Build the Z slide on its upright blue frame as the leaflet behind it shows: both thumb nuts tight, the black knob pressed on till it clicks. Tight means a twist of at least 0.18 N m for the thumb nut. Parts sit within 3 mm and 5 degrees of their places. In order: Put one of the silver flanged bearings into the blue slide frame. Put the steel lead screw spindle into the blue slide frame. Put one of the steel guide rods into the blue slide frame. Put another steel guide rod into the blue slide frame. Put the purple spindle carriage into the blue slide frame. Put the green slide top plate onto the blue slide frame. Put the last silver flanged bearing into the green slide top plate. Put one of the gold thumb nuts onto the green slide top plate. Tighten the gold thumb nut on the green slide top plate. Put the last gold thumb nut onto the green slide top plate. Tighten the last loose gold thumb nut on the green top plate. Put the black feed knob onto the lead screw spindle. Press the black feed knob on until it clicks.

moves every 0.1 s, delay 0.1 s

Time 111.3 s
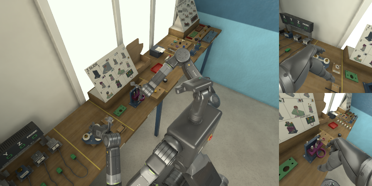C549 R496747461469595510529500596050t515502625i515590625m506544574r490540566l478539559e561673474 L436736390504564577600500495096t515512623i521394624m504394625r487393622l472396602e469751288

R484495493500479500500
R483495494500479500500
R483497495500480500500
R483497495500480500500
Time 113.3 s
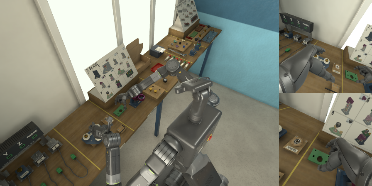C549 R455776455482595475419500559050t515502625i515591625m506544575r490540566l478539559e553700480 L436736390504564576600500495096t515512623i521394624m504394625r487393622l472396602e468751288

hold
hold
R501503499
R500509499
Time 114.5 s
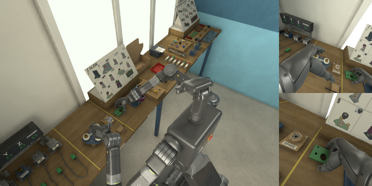C549 R454786454481595475420500561051t516502625i515591625m506544575r490540566l478539559e551710479 L436736390504564577600500495096t515512623i521394624m504394625r487393622l472396602e469751288

Rt499504500i500494500
hold
Rt499505500i500494500
Ri500494500
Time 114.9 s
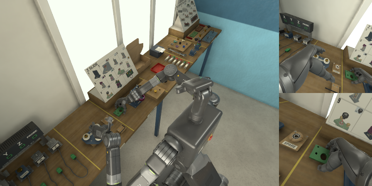C549 R454786454481595475420500560049t516502624i515588625m506544575r490540566l478539559e551710479 L436736390504564577600500495096t515512623i521394624m504394625r487393622l472396602e469751288

Rt500505500i500494500
Rt500506500i500494500
Ri500494500
Rt499506500
Rt499506500i499494500
Rt499506500
Rt499506500i500499500
Rt499506500
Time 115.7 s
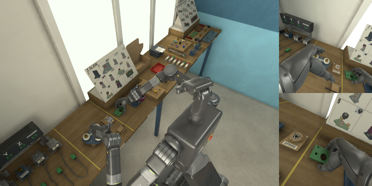C549 R454786454481595475420500560042t516506624i515582625m506544575r490540566l478539559e551710480 L436736390504564577600500495096t515512623i521394624m504394625r487393622l472396602e469751288

Rt499506500
Rt499506500
Rt499506500
Rt499507500
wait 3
Rt499502500
Rt499509500i500492500m500500499r500500499l501501499
Rt500517499i501484499m500500497r500500497l501501498
Rt500523498i502478497l501500497
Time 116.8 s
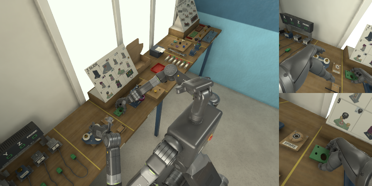C549 R454786454481595475420500560040t516509624i515582625m506544574r490540566l479539559e551710480 L436736390504564577600500495096t515512623i521394624m504394625r487393622l472396602e469751288

Rm500500497r500500497l501500497
Rt500522497i502480497m500500497r500500497
R501503501t500522497m501500497l500500498
R501499501m501500497r500500497l500500498
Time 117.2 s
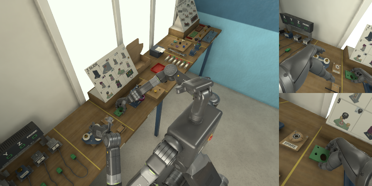C549 R454786454481595475420500560035t517511624i516579625m506544570r491540561l479539556e551710480 L436736390504564577600500495096t515512623i521394624m504394625r487393622l472396602e469751288

R502492501
R503479502m500500497r500500497l500501498
R505465503
R509452505m500500497r499501498l500501498
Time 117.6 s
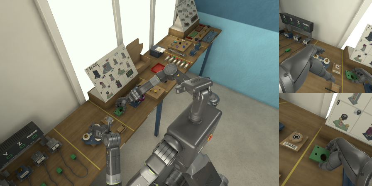C549 R454781455482595475421500561035t515512624i516579625m507544567r491540558l479540553e553706481 L436736390504564576600500495096t515512623i521394624m504394625r487393622l472396602e469751288

R511444506
R512440508t502522497i501479496m500501497l500501499
R512441508r500501499l500501499
R513442509e520469502
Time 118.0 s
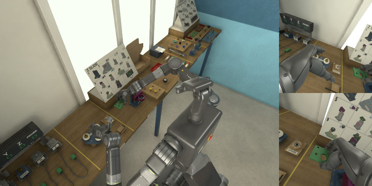C549 R458760457481595476420500561035t515512624i515579625m507545563r490541557l478541552e560693483 L436736390504564577600500495096t515512623i521394624m504394625r487393622l472396602e469751288

R517445511e523470502
R526453518r500502499
R536463525
R544478531
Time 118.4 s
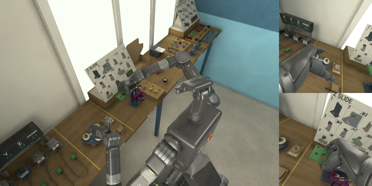C549 R466740463481595476420500561035t516512624i514579625m507545563r490543556l478542551e573684486 L436736390504564577600500495096t515512623i521394624m504394625r487393622l472396602e469751288

R547490533
R545499531
R538504527
R524509517
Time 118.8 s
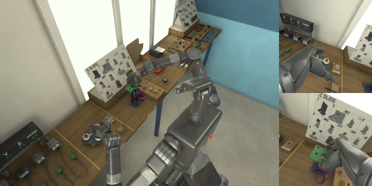C549 R481736475481595476420500561035t516512624i514579625m507545563r490543556l478542551e587685491 L436736390504564577600500495096t515512623i521394624m504394625r487393622l472396602e469751288

R511512508
R503509501
hold
hold
